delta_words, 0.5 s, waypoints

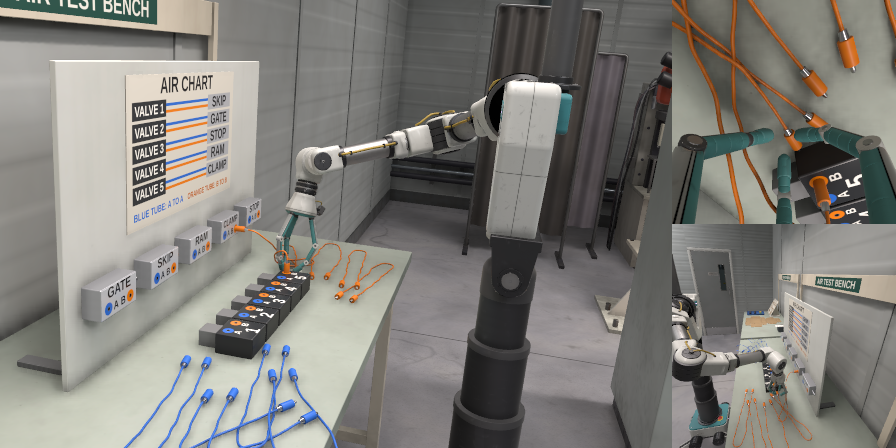R -86 572 1630, -15 95 -26, 37 -19 -91, 26, tips 0 -20 199, 17 10 199, -16 10 199. Base. Camera 607, 2 26 97, 100 -7 0

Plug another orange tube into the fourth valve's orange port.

R down 21 cw 2 tipleft 1 close 1t500500500i500500500m500500500 B500500500
